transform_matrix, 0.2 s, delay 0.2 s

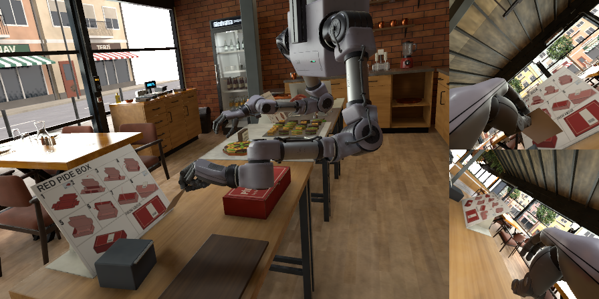R 377 -290 1002, 53 -6 -84, 84 14 52, 45, tips 15 17 124, 23 76 125, 5 77 125, -11 40 66, -27 37 59. L 612 282 996, 70 -37 -61, -54 29 -79, 0, tips 15 -40 124, 21 -52 125, 5 -54 125, -12 -42 57, -28 -40 52. Base. Camera 665 1166 1339, -19 -94 -27, -97 22 -11
right matrix: -0.084 0.842 0.532 0.377 0.989 0.137 -0.060 -0.290 -0.123 0.521 -0.844 1.002; gripper: 0.045; thumb: 0.015 0.017 0.124; index: 0.023 0.076 0.125; middle: 0.005 0.077 0.125; ring: -0.011 0.040 0.066; little: -0.027 0.037 0.059
left matrix: -0.472 -0.539 0.697 0.612 -0.882 0.287 -0.375 0.282 0.002 -0.792 -0.611 0.996; gripper: 0.000; thumb: 0.015 -0.040 0.124; index: 0.021 -0.052 0.125; middle: 0.005 -0.054 0.125; ring: -0.012 -0.042 0.057; little: -0.028 -0.040 0.052
base: 0.000 0.000 0.000

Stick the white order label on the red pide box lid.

right matrix: -0.084 0.843 0.532 0.376 0.989 0.137 -0.060 -0.291 -0.123 0.521 -0.845 1.002
left matrix: -0.471 -0.540 0.698 0.611 -0.882 0.286 -0.375 0.281 0.003 -0.792 -0.611 0.995; thumb: 0.016 -0.046 0.122; index: 0.021 -0.047 0.123; middle: 0.005 -0.052 0.123; little: -0.027 -0.040 0.052
base: -0.082 -0.081 -0.012
